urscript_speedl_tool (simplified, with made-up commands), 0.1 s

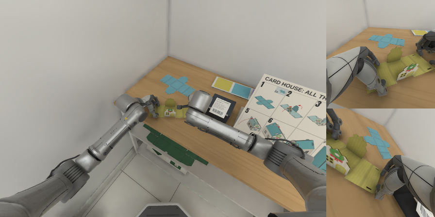R 157 655 506, 8 100 0, 6 0 100, 17, tips 16 27 122, 17 74 124, 7 47 80, -11 44 71. L -26 660 516, 54 84 -5, -7 -2 -100, 32, tips 14 -17 122, 16 -83 124, 7 -47 80, -11 -43 71. Base. Head -1 51. Camera 1467, 0 78 62, 100 0 0

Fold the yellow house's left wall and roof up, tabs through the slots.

right: speedl(in_tool([-0.002, 0.001, -0.010, 0.00, 0.00, 0.00]), a=5)
right: rq_move(214)
right: set_thumb([0.000, 0.000, 0.000])
right: set_index([0.000, 0.000, 0.000])
right: set_middle([0.000, 0.000, 0.000])
right: set_ring([0.000, 0.000, 0.000])
left: speedl(in_tool([0.000, 0.000, 0.000, 0.00, 0.00, 0.00]), a=5)
left: rq_move(183)
left: set_thumb([0.000, -0.009, -0.003])
left: set_index([0.000, 0.000, 0.000])
left: set_middle([0.000, 0.000, 0.000])
left: set_ring([0.000, 0.000, 0.000])
set_base([0.000, 0.000, 0.00])
set_head([0.00, 0.00])
